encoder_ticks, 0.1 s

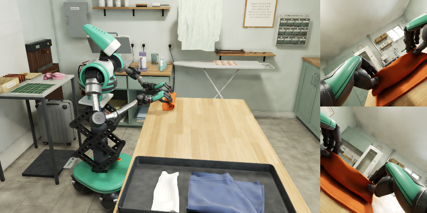R joints 19 38 -33 123 -30 -31 63, 563 -89 212, 79 24 -56, 53 17 83, 4, tips 17 32 125, 22 53 126, 3 50 127, -13 48 122, -28 49 109. L joints 50 55 -70 125 -41 -49 97, 549 79 214, 80 -24 -55, -52 16 -84, 6, tips 15 -36 124, 20 -58 126, 3 -55 127, -13 -47 122, -27 -50 109. Torso joints 219. Base. Camera 717 -1901 879, -12 92 -37, 99 12 0
2261,2475,1674,3446,1702,1696,2769,4,17,32,125,22,53,126,3,50,127,-13,48,122,-28,49,109,2616,2677,1250,3471,1576,1488,3148,6,15,-36,124,20,-58,126,3,-55,127,-13,-47,122,-27,-50,109,219,0,0,2048

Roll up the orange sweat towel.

2253,2466,1683,3441,1684,1710,2777,0,16,48,120,20,42,122,4,43,123,-13,47,122,-28,49,109,2615,2676,1251,3468,1570,1488,3151,0,16,-48,120,20,-48,123,5,-47,123,-13,-47,122,-27,-49,109,219,0,0,2048
